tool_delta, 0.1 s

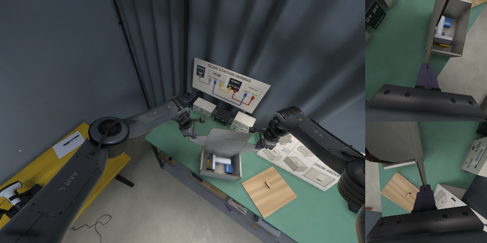R 424 720 312, 0 100 -1, 18 1 98, 2. L 66 720 377, 37 93 -7, -17 -1 -99, 2. Base. Camera 942, 0 83 56, 100 0 0

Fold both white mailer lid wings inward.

R500498500500500504498 L499502500501500497498
